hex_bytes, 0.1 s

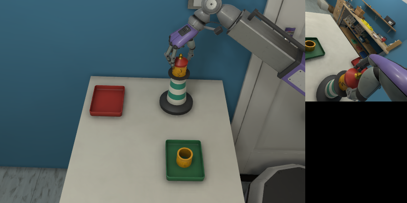R 114 741 945, 0 100 0, -92 0 -39, 55, tips 14 11 123, 24 81 123, 6 81 124, -8 29 70, -16 30 60. Camera 970, 1 71 70, 100 -2 0

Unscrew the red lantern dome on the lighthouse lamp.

8038047F7814809AD44FB8077C67F47FF8288008008277F38018098217FB7FF827
